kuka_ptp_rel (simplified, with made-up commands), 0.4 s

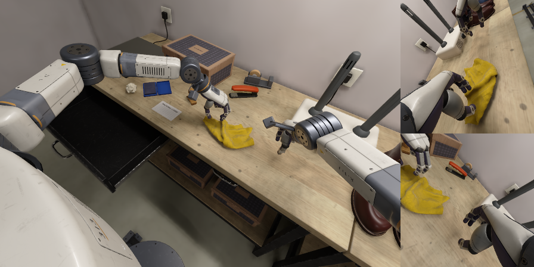R joints 108 43 -119 94 -101 41 -141, 640 -189 1007, 0 0 -100, 94 35 0, 39, tips 15 20 125, 24 74 125, 6 74 125, -10 40 66, -21 39 60. L joints 87 33 -95 80 95 -47 -11, 640 77 974, 0 0 -100, -56 83 0, 35, tips 15 -22 124, 24 -72 126, 6 -72 125, -10 -40 66, -22 -39 59. Torso joints 721. Base. Camera 166 -186 1510, 52 37 -77, 61 -79 3

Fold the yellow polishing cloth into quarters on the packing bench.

R: PTP_REL {A1 -1.09, A2 -2.96, A3 0.47, A4 -2.83, A5 0.61, A6 0.91, A7 2.20}
R: GRIP(31.2)
R: SET_thumb({thumb_x 0.9, thumb_y 7.2, thumb_z -1.0})
R: SET_index({index_x 0.0, index_y -3.0, index_z -1.0})
R: SET_middle({middle_x 0.0, middle_y -3.1, middle_z -1.0})
L: PTP_REL {A1 0.58, A2 0.25, A3 -0.87, A4 0.21, A5 -2.12, A6 0.33, A7 4.63}
L: GRIP(29.0)
L: SET_thumb({thumb_x 0.9, thumb_y -4.3, thumb_z -1.3})
L: SET_index({index_x 0.0, index_y 2.2, index_z -1.2})
L: SET_middle({middle_x 0.0, middle_y 2.2, middle_z -1.2})
L: SET_ring({ring_x 0.0, ring_y -0.1, ring_z -1.0})
